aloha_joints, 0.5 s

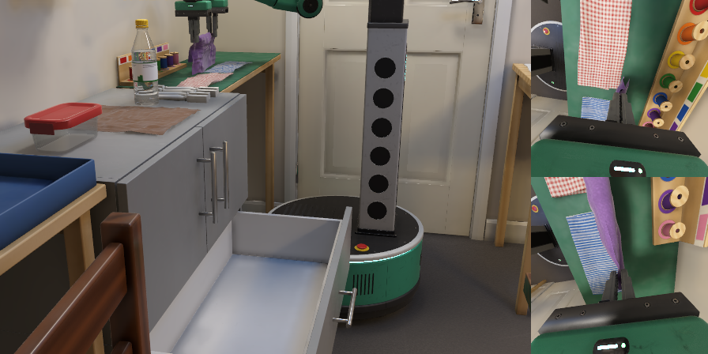R joints 14 2 -25 98 7 -110 116, 503 -94 920, 0 -1 -100, 100 1 0, 8. L joints 46 30 -76 99 52 -86 -24, 499 107 921, -1 0 -100, 100 0 -1, 2. Torso joints 848. Base. Camera -192 2039 1127, 22 -92 -32, -97 -23 0
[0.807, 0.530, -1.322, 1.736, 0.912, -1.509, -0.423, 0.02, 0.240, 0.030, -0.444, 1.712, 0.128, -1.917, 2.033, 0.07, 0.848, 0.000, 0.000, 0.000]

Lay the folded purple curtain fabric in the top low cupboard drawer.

[0.805, 0.535, -1.324, 1.754, 0.906, -1.514, -0.411, 0.00, 0.228, 0.033, -0.445, 1.737, 0.125, -1.919, 2.036, 0.04, 0.848, -0.043, 0.012, 0.004]
